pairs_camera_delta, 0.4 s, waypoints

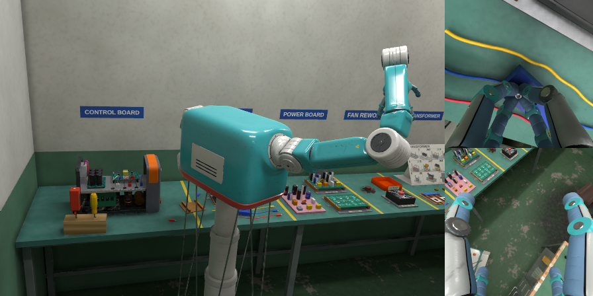R 603 -148 1269, 39 57 72, 30 66 -69, 126, tips 0 -73 123, 72 0 123, 0 72 123, -72 0 123. L 53 332 2081, -8 94 33, 6 -32 95, 5, tips 0 8 124, 9 0 123, 0 -10 123, -9 0 123. Base. Camera 1011, 8 -94 -32

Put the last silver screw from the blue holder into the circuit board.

R: position x=+0 y=+0 z=+0 rotation rx=+0.0 ry=+0.5 rz=+0.1 middle middle_x=+0 middle_y=+0 middle_z=+0 | L: position x=-6 y=-23 z=-8 rotation rx=-0.1 ry=-0.1 rz=+0.1 grip=-5 thumb thumb_x=+0 thumb_y=-3 thumb_z=-2 index index_x=-5 index_y=+0 index_z=-3 middle middle_x=+0 middle_y=+6 middle_z=-2 ring ring_x=+3 ring_y=+0 ring_z=-2 | base forward=+1 left=+0 turn_left=+0.0
